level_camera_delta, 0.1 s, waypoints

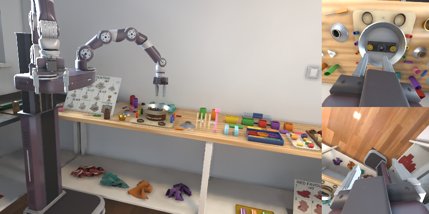R -415 201 940, 0 100 0, -87 0 -49, 94. L 16 350 1677, 3 100 -7, -92 6 39, 43. Base. Camera 1337, 1 25 97, 100 -6 0

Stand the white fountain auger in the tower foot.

R501500501 L486488516493482498501 B500500500
